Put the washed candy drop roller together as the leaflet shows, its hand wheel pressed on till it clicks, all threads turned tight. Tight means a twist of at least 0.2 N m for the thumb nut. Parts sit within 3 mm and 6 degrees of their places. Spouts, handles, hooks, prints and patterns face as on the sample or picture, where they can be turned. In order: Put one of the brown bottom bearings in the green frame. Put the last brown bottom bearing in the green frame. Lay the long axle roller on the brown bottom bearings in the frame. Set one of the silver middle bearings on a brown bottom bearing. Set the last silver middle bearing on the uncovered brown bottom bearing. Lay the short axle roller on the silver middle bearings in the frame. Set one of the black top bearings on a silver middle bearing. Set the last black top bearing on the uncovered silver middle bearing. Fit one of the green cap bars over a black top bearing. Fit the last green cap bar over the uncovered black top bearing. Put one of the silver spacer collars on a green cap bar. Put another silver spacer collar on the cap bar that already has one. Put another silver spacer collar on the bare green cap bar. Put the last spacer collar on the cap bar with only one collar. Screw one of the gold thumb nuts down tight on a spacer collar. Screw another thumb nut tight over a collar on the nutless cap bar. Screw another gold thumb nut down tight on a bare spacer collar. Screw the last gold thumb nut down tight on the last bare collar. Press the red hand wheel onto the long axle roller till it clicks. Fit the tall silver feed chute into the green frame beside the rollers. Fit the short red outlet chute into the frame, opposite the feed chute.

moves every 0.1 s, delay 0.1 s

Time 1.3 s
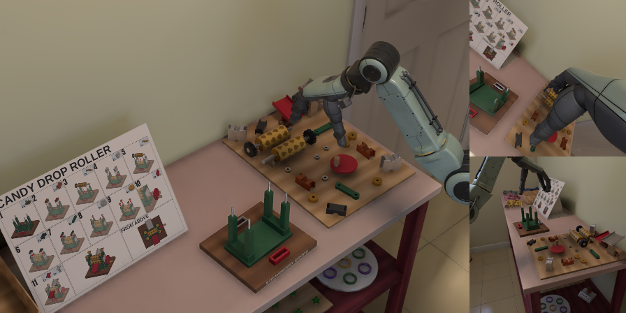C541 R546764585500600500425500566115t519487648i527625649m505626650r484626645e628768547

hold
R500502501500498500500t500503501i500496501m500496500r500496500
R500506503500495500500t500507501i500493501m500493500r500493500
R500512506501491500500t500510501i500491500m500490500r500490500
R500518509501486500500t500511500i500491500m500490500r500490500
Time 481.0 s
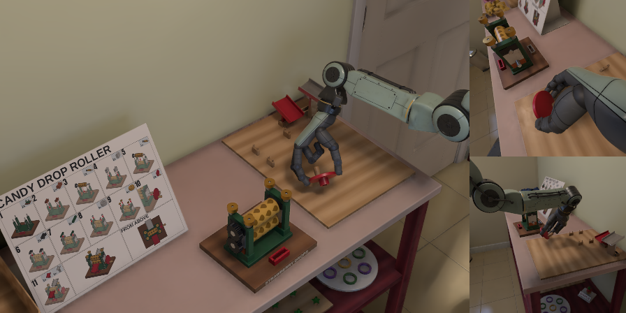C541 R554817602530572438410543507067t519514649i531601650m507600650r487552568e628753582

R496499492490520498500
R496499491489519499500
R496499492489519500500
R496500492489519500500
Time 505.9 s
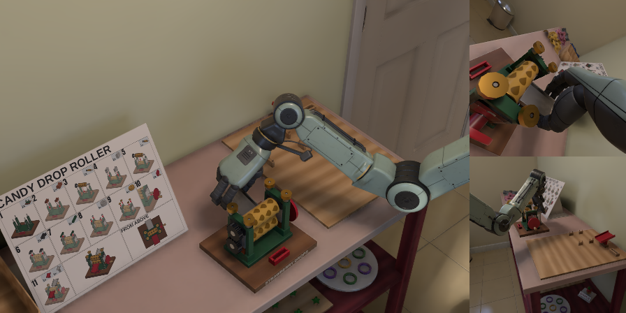C541 R497807571478595523429501430052t520520649i530591650m508591650r486552568e601791563

hold
Rt500515498i500493499m500493499
Rt501500500i500499500m500499500
Rt500499500i500501500m500501500
hold
Rt500501500i500501500m500501500
Rt500499500i500501500m500501500
Rt500496500i500505500m500505500r500500501
Rt500495500i500506500m500506500r500498505
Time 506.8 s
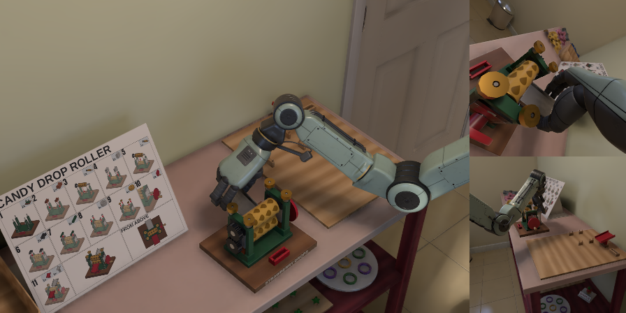C541 R497807571478595523429501430057t520516649i530593650m508593650r486552568e601791563

Rt500497500i500504500m500504500r500499506
Rt499500500i500501500r500499506
R501495499t500501500r500499506
R503488497r500499505
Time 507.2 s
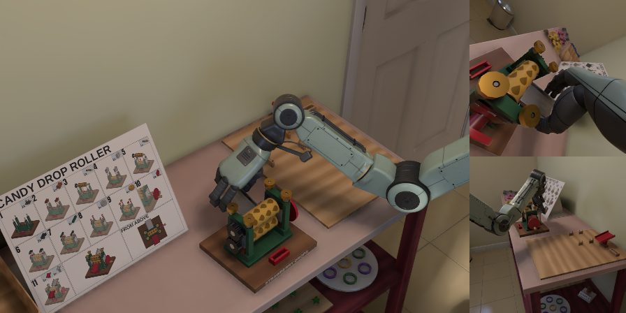C541 R497806571478595523429501430065t519514649i530598650m508598650r486550576e601791563

R503476496i500501500m500501500r500499504
R504463496
R506463507
R510474525500501499500
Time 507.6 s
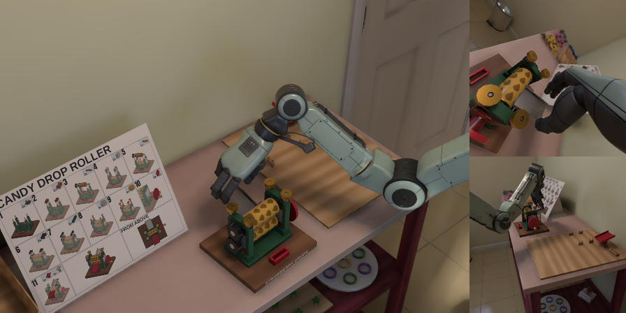C541 R498794570478595523429501430066t519514649i530599650m508599650r486549579e597787564

R514489539499501499500
R517502547499501499500
R518509550499502499500
R518510550499502499500
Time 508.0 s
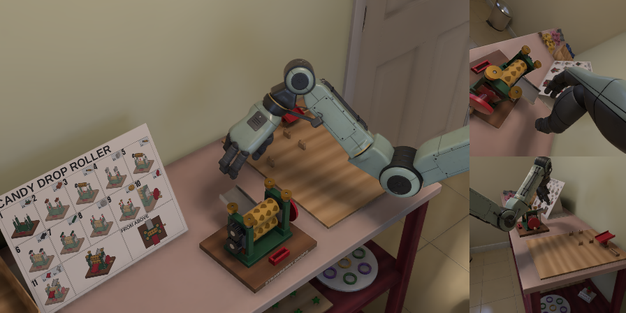C541 R505791588479595523427501431066t519514649i530599650m508599650r486549579e600786575

R517509549499501499500
R517508549499502499500
R517508550
R518509550500502499500
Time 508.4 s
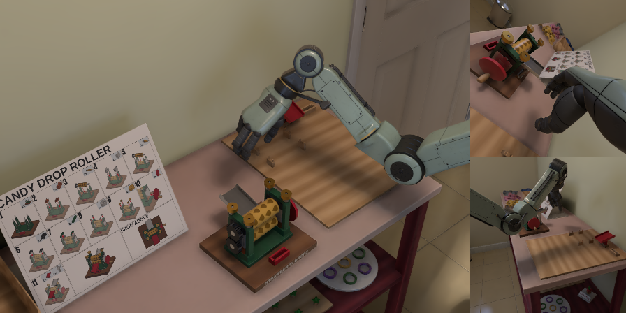C541 R512795610481596521426500433066t519514649i530599650m508599650r486549579e605785586

R518509549
R518508549499501500500
R518508550499502499500
R517508549
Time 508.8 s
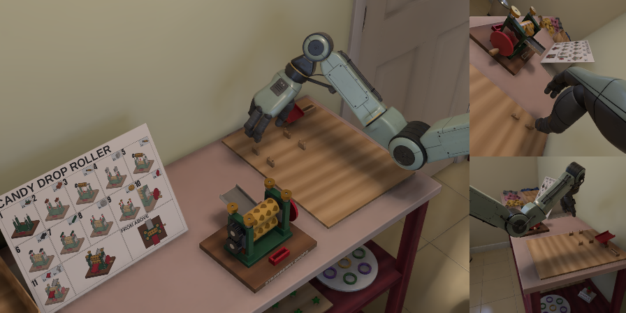C541 R521799632482596520424500435066t519514649i530599650m508599650r486549579e609782597

R517508549500502499500
R518508549
R518508549500502500500
R518508549
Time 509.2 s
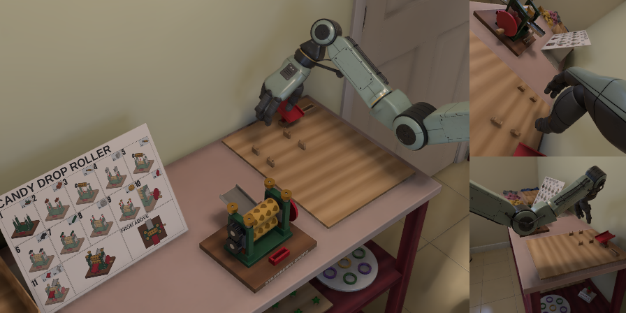C541 R528803655484597520423500436066t519514649i530599650m508599650r486549579e612774608

R517508548500502499500
R516508544
R512510534500501500500
R507513519500501500500
